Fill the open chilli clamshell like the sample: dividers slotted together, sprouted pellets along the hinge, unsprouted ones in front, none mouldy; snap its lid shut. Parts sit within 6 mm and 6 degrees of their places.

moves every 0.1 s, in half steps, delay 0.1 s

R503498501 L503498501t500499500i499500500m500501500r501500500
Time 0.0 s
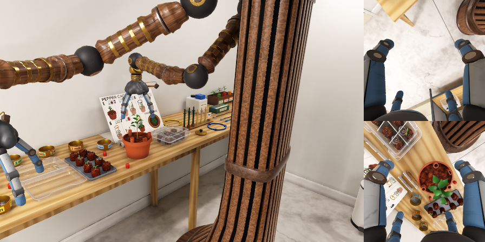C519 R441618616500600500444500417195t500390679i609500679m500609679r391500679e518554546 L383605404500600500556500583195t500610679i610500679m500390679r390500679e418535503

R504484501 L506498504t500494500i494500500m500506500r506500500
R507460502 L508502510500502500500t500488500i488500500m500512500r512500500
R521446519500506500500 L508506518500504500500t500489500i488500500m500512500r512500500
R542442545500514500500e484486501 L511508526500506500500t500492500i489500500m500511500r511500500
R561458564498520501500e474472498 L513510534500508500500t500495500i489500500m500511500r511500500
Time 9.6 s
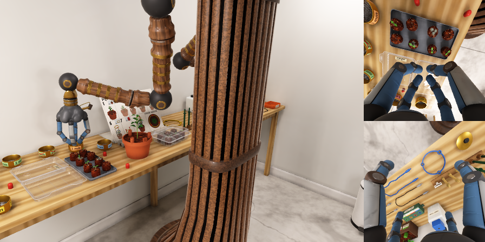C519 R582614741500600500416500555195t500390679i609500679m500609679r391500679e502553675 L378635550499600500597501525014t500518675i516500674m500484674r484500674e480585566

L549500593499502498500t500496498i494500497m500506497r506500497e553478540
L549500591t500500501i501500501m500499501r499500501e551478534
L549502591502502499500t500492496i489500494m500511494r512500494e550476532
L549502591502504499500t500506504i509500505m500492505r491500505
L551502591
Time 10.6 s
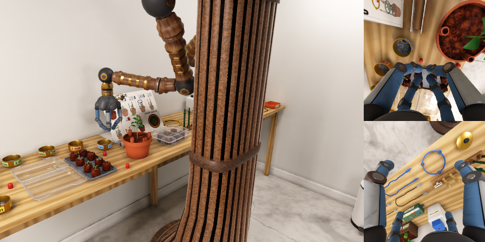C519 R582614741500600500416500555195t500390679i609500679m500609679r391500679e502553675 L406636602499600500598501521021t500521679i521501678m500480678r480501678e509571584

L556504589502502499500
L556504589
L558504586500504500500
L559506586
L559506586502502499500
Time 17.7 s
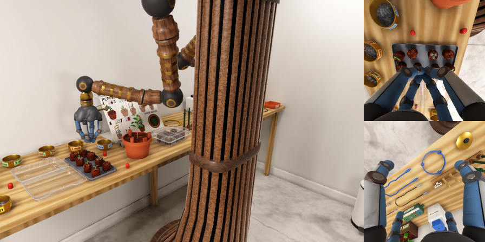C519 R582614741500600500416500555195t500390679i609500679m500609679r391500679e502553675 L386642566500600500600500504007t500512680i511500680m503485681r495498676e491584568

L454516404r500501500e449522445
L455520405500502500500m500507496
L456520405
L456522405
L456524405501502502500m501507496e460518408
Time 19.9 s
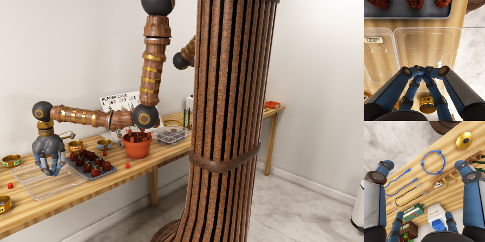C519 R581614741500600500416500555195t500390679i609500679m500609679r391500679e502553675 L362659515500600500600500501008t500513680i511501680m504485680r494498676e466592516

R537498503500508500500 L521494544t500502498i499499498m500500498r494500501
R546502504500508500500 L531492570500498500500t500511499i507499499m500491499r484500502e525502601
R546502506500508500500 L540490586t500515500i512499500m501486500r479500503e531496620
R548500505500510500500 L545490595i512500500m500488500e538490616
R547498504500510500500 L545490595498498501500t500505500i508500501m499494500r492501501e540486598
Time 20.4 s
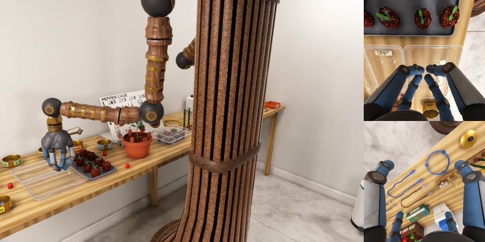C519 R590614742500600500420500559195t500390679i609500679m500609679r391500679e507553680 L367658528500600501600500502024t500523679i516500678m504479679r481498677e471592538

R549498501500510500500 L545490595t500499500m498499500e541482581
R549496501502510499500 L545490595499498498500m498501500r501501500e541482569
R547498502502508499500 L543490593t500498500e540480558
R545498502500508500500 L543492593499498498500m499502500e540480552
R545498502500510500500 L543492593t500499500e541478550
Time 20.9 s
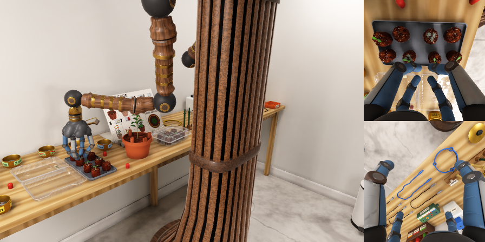C519 R603615744500600500425500567195t500390679i609500679m500609679r391500679e516551688 L380655555499600500600501504033t500526679i523500679m502474679r474499678e484587561

R545498502502510499500 L545490593500498500500t500499500r501500501e540478546
R543496503502510499500 L545490593m499501500e541478541
R538496500502508499500 L545490593502498499500t500499500e538478538
R523496499 L545490593e535476535
L545490593500498500500t500499500r501501500e535476535
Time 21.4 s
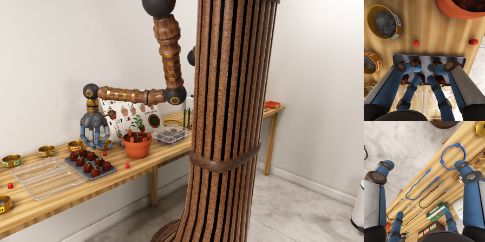C519 R615615745499600500432499573195t500390679i609500679m500609679r391500679e525549694 L392653581499600500600501506030t500525679i523500679m501475679r475499679e496580573

L545492593500498500500e532474534
L546492590e529474532
L548492590502498499500e529474531
L551494591
L554496588500498500500
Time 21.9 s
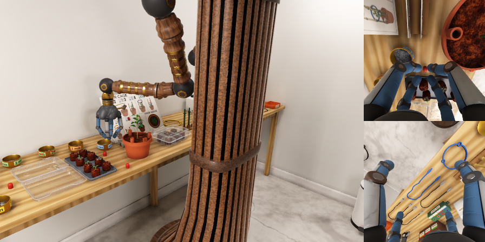C519 R616614745500600501432499573195t500390679i609500679m500609679r391500679e525549694 L405651607500600500600500508029t500524679i523500679m500475679r476500679e506573582

L555498585500498500500
L558500586
L559502584502498499500
L561504583
L561506583500498500500e516484512
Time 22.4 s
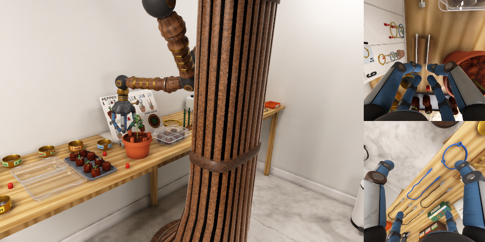C519 R616614745500600501432499573195t500390679i609500679m500609679r391500679e525549694 L420651632500600500600500509029t500524679i523500679m500475679r476500679e514566588

L562508581500498500500e511488509
L563510578502498499500
L564510580
L564510580502498499500
L564510580
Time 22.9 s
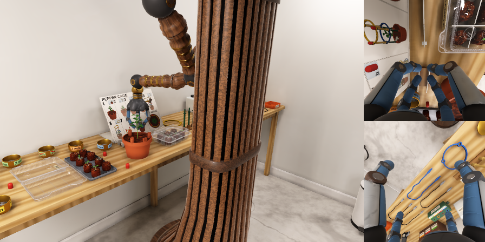C519 R616614745500600501432499573195t500390679i609500679m500609679r391500679e525549694 L438653655500600499599500511029t500524679i523500679m500475679r476500679e518561592

L563510578503498501500
L563508578
L562508574502498499500e488470535
L548508558e487474532
L534504541
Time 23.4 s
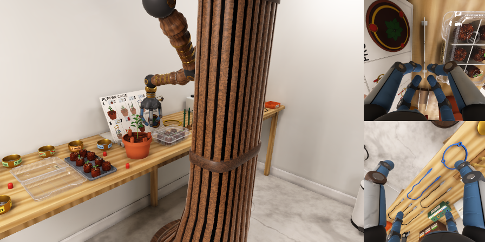C519 R616614745500600501432499573195t500390679i609500679m500609679r391500679e525549694 L455657677500600499599500513029t500524679i523500679m500475679r476500679e518555600

L516502518m500501500
hold
hold
hold
hold
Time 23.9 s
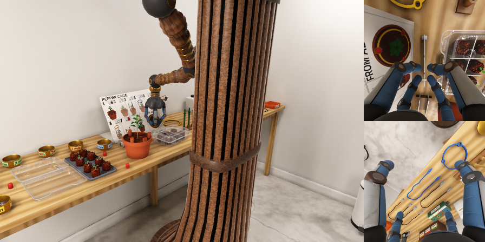C519 R616614745500600501432499573195t500390679i609500679m500609679r391500679e525549694 L460658683500600500599500513028t500524679i523500679m500476679r476500679e517553602

hold
L499498496
hold
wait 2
L501518497
L501538496
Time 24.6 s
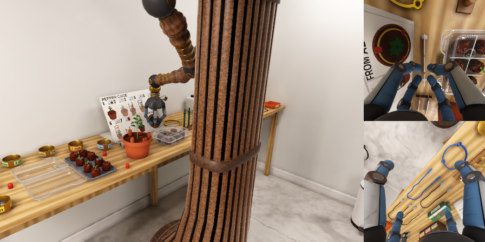C519 R616614745500600501432499573195t500390679i609500679m500609679r391500679e525549694 L460658683500600500599500513028t500524679i523500679m500476679r476500679e517553602

L499544496
L499542496
L501538496
L501530496
L501514497
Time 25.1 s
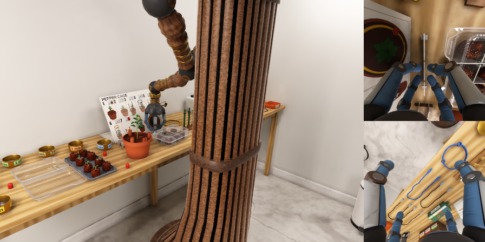C519 R616614745500600501432499573195t500390679i609500679m500609679r391500679e525549694 L460669683500600500599500513028t500524679i523500679m500476679r476500679e511556602

hold
hold
Lt500497500i497500500m500504500r504500500
Lt500494500i495500500m500506500r506500500
Li494500500m500506500r506500500
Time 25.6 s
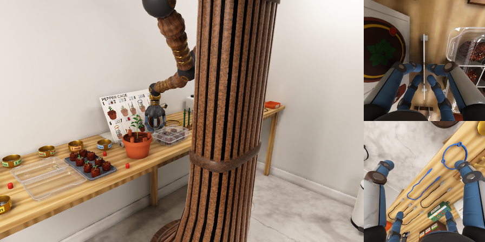C519 R616614745500600501432499573195t500390679i609500679m500609679r391500679e525549694 L460671683500600500599500513025t500522679i522500679m500478680r478500679e509557602

Lt500494499i494500499m500507499r506500499
Lt500494499i494500499m500507499r506500499
Lt500495500i495500500m500506500r506500500
Lt500496500i496500500m500505500r505500500
Lt500499500i499500500m499502499r501500499
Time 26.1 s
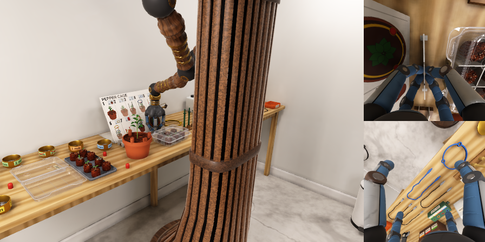C519 R616614745500600501432499573195t500390679i609500679m500609679r391500679e525549694 L460671683500600500599500513008t500514679i515500679m501486680r486500680e509557602

Lt500496497i493500496m499508495r507499495
Lt500491494i487500491m499515490r513499491
Lt500488493i483501489m500518488r518499489
Lr516499490
Li485501491m499516490r516499491
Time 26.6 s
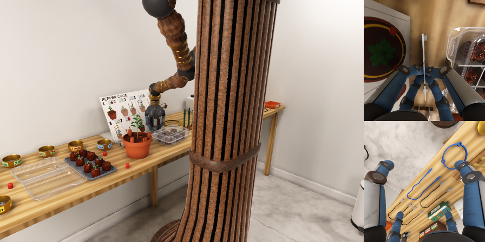C519 R616614745500600500432499573195t500390679i609500679m500609679r391500679e525549694 L460671683500600500599500513004t500512678i512500678m501489678r488501678e509557602

Lt500490494r515499491
hold
L501494496
L501474496
L499448496e523482507
L494422489e537476505
L486408477e542480499
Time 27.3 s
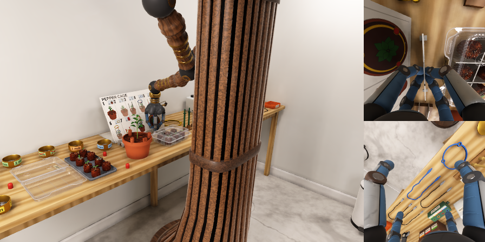C519 R616614745500600500432499573195t500390679i609500679m500609679r391500679e525549694 L460666683500600501599500513004t500512678i512500678m501489678r488501678e513555601

L469420451498500501500e536494486
L453440427e524506482
L444462411498502501500e512514477
L440478406e503520476
L438486407498502501500
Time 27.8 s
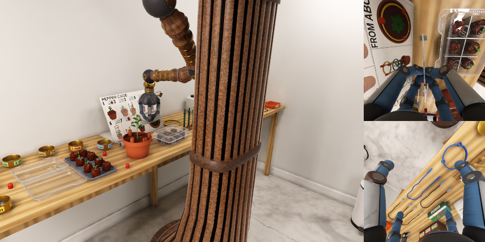C519 R616614745500600500432499573195t500390679i609500679m500609679r391500679e525549694 L450647669500600501599500513004t500512678i512500678m501489678r488501678e523555596

L439490404
L441492403497502499500
L440492406i485502491r515498492
L440490406498502501500
L440490406
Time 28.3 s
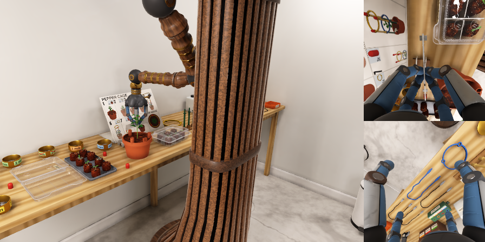C519 R616614745500600500432499573195t500390679i609500679m500609679r391500679e525549694 L433644643500600501599500511004t500512678i512500678m501489678r488501678e522563588

L442492405500502500500
L442492405e473522488
L442492405498502501500
L441494403
L443494403499502498500
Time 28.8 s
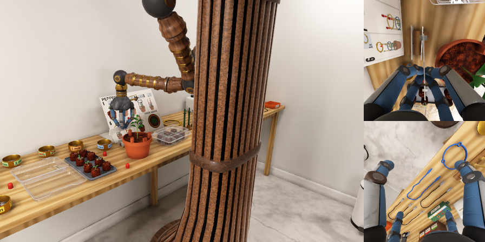C519 R616614745500600500432499573195t500390679i609500679m500609679r391500679e525549694 L417642618499600501600501509004t500512678i512500678m501489678r488501678e516570582

L445496402499502498500
L446496404
L445498402498502501500
L447498402
L449500401e451528465
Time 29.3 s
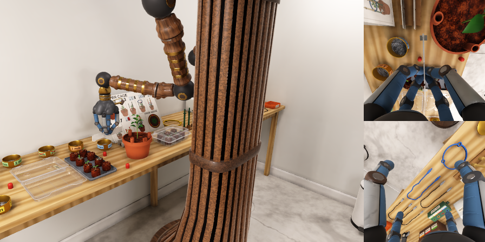C519 R616614745500600500432499573195t500390679i609500679m500609679r391500679e525549694 L401641592500600500600500507004t500512678i512500678m501489678r488501678e504577576

L447502402500502500500e449528460
L449506401e447528458
L451508400500502500500e448526456
L451510400e449524452
L451514402501502502500t500489493i485503491m499516491r515497491e449522447
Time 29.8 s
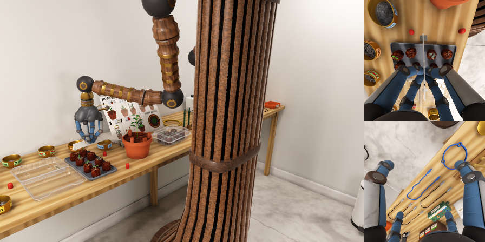C519 R616614745500600500432499573195t500390679i609500679m500609679r391500679e525549694 L387642565500600500600500505004t500512678i512500678m501489678r488501678e490585565

L453518402e451522440
L455520401501502502500
L455522399
L455524401500502500500
L457526400e457514394
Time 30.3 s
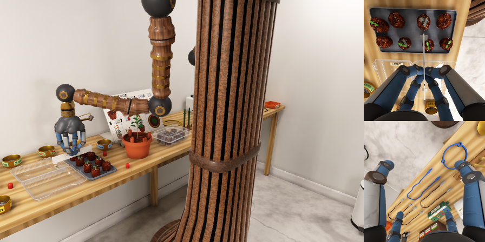C519 R616614745500600500432499573195t500390679i609500679m500609679r391500679e526549694 L374647539500600500600500504004t500512678i512500678m501489678r488500678e477590549

L458528402501502502500
L460528410
L473534437
L486536469
L495524491
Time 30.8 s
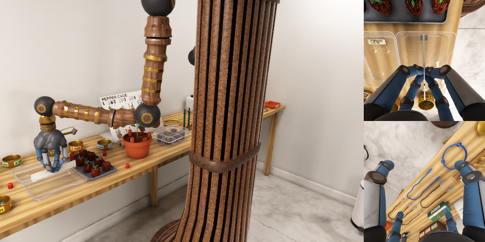C519 R616614745500600501432499573195t500390679i609500679m500609679r391500679e526549695 L363656515500600500600500502004t500512678i512500678m501489678r488500678e467592520

hold
hold
hold
L498514501500502500500
L495528504500504500500
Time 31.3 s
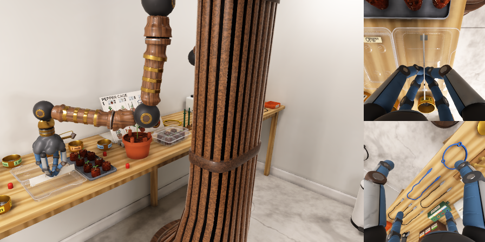C519 R616614745500600500432499573195t500390679i609500679m500609679r391500679e526549694 L363659514500600500600500502004t500512678i512500678m501489678r488500678e467592519

L496536501
L499538498
L502534499
L502528499t500492495i489503493m499512492r511498493
L502516499t500497499i496501498m500504498r504499498
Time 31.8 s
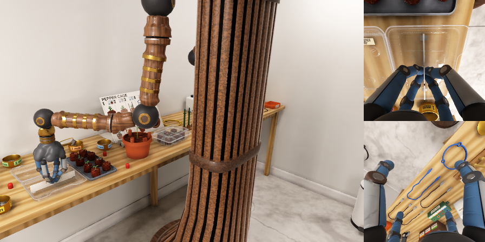C519 R616614745500600501432499573195t500390679i609500679m500609679r391500679e526549694 L362668514500600500600500500004t500512678i512500678m501489678r488500678e466592517

Lt500501500i501500500m500499500r499500500
L501500497t500501500i501500500m500499500r499500500
Lt500502500i501500500m500498500r498500500
Li502501500m499498500r498499500
Lt500505500i505501500m499493500r494499500
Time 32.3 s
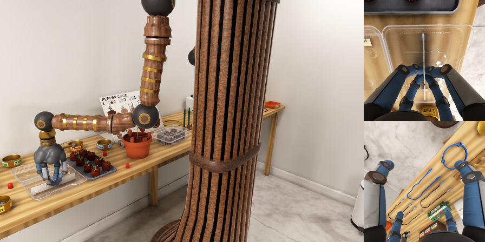C519 R616614745500600501432499573195t500390679i609500679m500609679r391500679e526549694 L362670515500600500600500501008t500514678i515499678m501486679r486501678e466592517

Lt500506500i506501500m499493500r494499500
Lt500504500
Li502500501r497500501
hold
Lt500501500
hold
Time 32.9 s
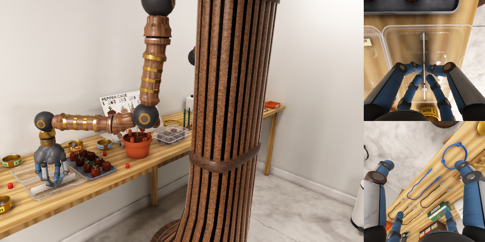C519 R616614745500600501432499573195t500390679i609500679m500609679r391500679e526549694 L362670515500600500600500501022t500521678i521500679m500479679r479500679e466592517

hold
hold
hold
L502500499
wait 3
L501476497
L503448501t500502501i502500500m500498500r498500500e501502508
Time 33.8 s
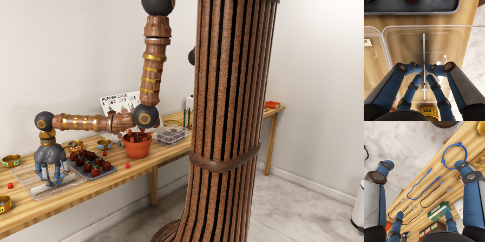C519 R616614745500600501432499573195t500390679i609500679m500609679r391500679e526549694 L362670515500600500600500501022t500521678i521500679m500479679r479500679e466592517

L508428518e504502524
L517422541
L529440569
L537464589e527498596
L540482598
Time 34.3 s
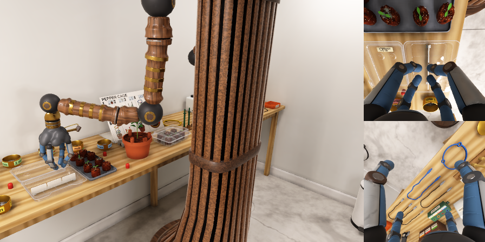C519 R616614745500600501432499573195t500390679i609500679m500609679r391500679e526549694 L366653526499600500600501501026t500523679i522500679m500477679r477500679e469592530

L543492602
L543496600e539486580
R501498496 L541498600e539486561
L540500598499498498500e539484555
L542500598e538482551
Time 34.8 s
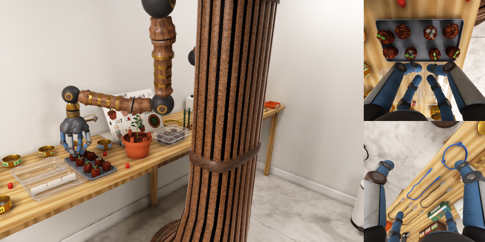C519 R616615745500600501432499573195t500390679i609500679m500609679r391500679e525549694 L378651554499600500600501501026t500523679i522500679m500477679r477500679e481589555

L542500598e538482546
L540502598e537482543
L543504600e534480539
L543506600502500499500e533480538
L542506598e531480536
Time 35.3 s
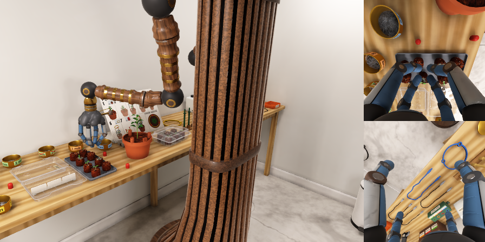C519 R616615745500600501432499573195t500390679i609500679m500609679r391500679e525549694 L389651582500600500600500502026t500523679i522500679m500477679r477500679e492584568

L542508596e528480533
L542508598500498500500e525480532
L544508597e523478532
L544510595
L545510595
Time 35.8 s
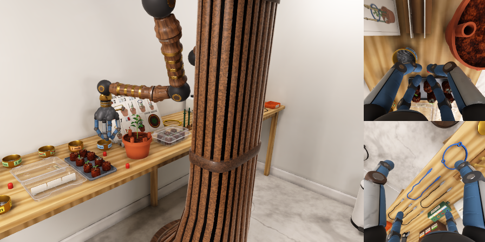C519 R616614745500600501432499573195t500390679i609500679m500609679r391500679e525549694 L401654610500600499600500503026t500523679i522500679m500477679r477500679e500578577

L545510595
L544510589
L535510569
L526506546
L514502523
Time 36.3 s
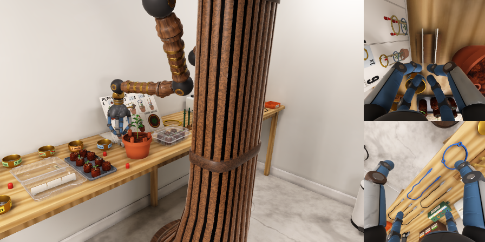C519 R616615745500600500432499573195t500390679i609500679m500609679r391500679e525549694 L412657633500600499600500503026t500523679i523500679m500477679r477500679e504572584

hold
hold
hold
hold
hold
L499516496
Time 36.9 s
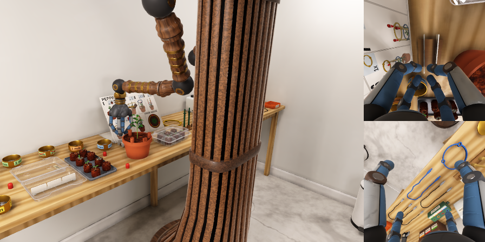C519 R616615745500600501432499573195t500390679i609500679m500609679r391500679e525549694 L413657635500600500600500503026t500523679i523500679m500477679r477500679e504572585

L499534496
L498540494502498499500
L499538496
L499534496
L499528498t500496500i497500500m500503500r503500500
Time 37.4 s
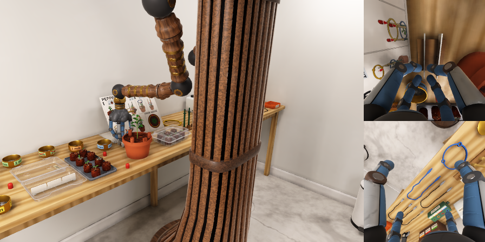C519 R616614745500600501432499573195t500390679i609500679m500609679r391500679e525549694 L413666634500600500600500504026t500523679i523500679m500477679r477500679e502573584

L501516497t500494500i495500500m500505500r505500500
L501506497t500494500i494500500r505500500
Lt500494500i494500500m500505500r506500500
Lt500494500i494500500m500505500r506500500
Lt500494500i494500500m500505500r506500500
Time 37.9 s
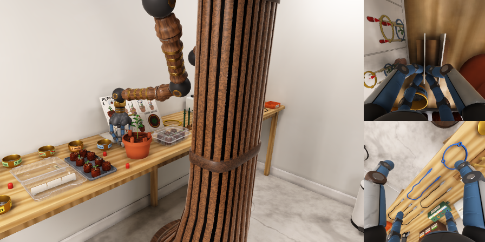C519 R616615745500600501432499573195t500390679i609500679m500609679r391500679e525549694 L413670634500600500600500503014t500516679i517500679m500482679r483500679e500574583

Lt500499499i498500499m500506499r506500499
Lm499501500r506500500
Lt500495498i494501497m499504498r505500498
Lt500489495i486501493m499511494r511499493
Lt500484492i479501488m499519489r518499487
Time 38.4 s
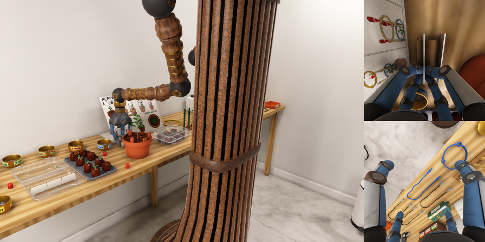C519 R616615745500600501432499573195t500390679i609500679m500609679r391500679e525549694 L413670634500600500600500503008t500513679i515500680m501486679r488501681e500574583

Lt500484490i477501486m499521486r521500485
Lt500485491
Lm499520487r520501487
Li479502487m499520488
L499498496
hold
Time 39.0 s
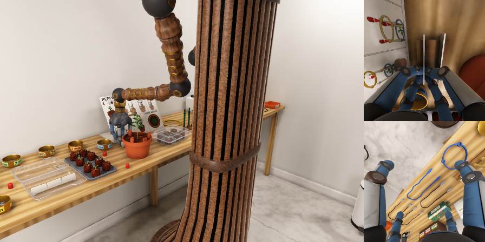C519 R616615745500600501432499573195t500390679i609500679m500609679r391500679e525549694 L413670634500600500600500503003t500510679i512499679m501487678r489500678e500574583

hold
hold
L499474498
L499446498e515488514
L499420496e521484519
L497404490500502500500e518484517
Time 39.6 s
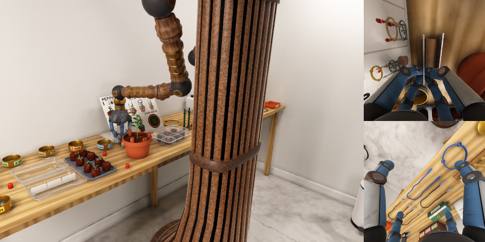C519 R616615745500600501432499573195t500390679i609500679m500609679r391500679e525549694 L413664634500600501600500503003t500510679i512499679m501487678r489500678e502573584

L486406469498512501500
L471420444498524501500i479503487
L458446421499532498500
L451470407499534498500
L449486401500536500500
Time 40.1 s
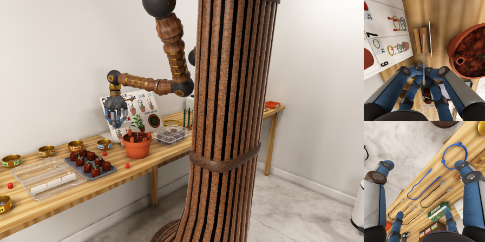C519 R616615745500600500432499573195t500390679i609500679m500609679r391500679e525549694 L407642624499600501599501488003t500510679i512499679m501487678r489500678e503574582

L449490401500536500500
L449492401497536499500
L451494400497536499500
L451494400500536500500
L449494401500534500500
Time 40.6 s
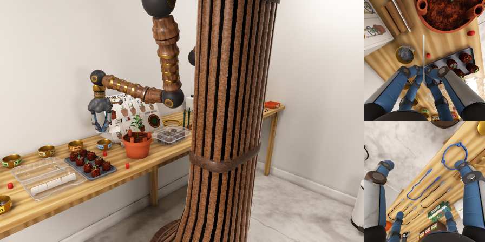C519 R616615745500600500432499573195t500390679i609500679m500609679r391500679e525549694 L393639598500600500589500455003t500510679i512499679m501487678r489500678e491585565

L449496401500534500500i479504488m498520488
L451498400500536500500
L451500400500536500500
L451500402500534500500
L456502409502532499500
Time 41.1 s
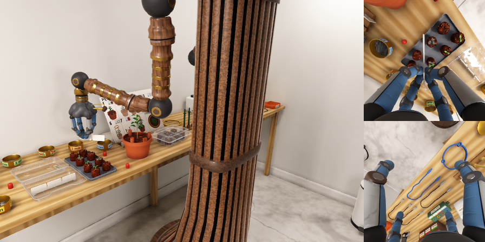C519 R616614745500600500432499573195t500390679i609500679m500609679r391500679e525549694 L379638571500600500568500427003t500511679i512499679m501488678r489500679e477591545

L460504414502530499500
L458504411500530500500e447498381
L454506404500534500500
L450506405503536501500i479505487
L451508402503534501500e458482411
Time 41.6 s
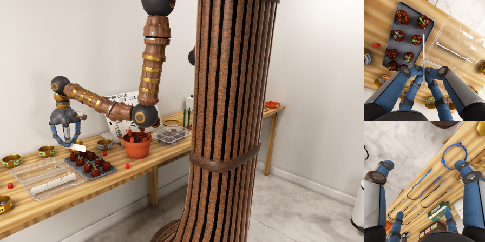C519 R616614745500600500432499573195t500390679i609500679m500609679r391500679e526549694 L366640547500600500543500410003t500511679i512499679m501488678r489500679e463591516

L454514404501534502500e464480421
L455524405501536502500e466476427
L461542414500534500500e472478440
L468562428500528500500
L481566454501518502500
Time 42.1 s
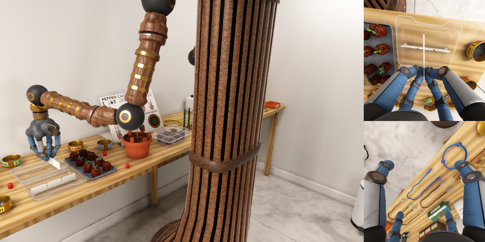C519 R616614745500600501432499573195t500390679i609500679m500609679r391500679e526549694 L353646521501600500510500401003t500511679i512499679m501488678r489500679e453586495

L493556479
L501536496
L503514501
hold
hold
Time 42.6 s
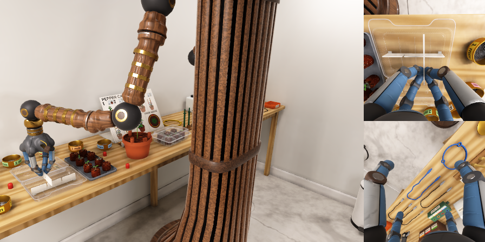C519 R616614745500600501432499573195t500390679i609500679m500609679r391500679e526549694 L350658515500600501502501400003t500511679i512499679m501488678r489500679e452584491

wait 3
L502500499
hold
Li479506486m498519488r520501487
hold
hold
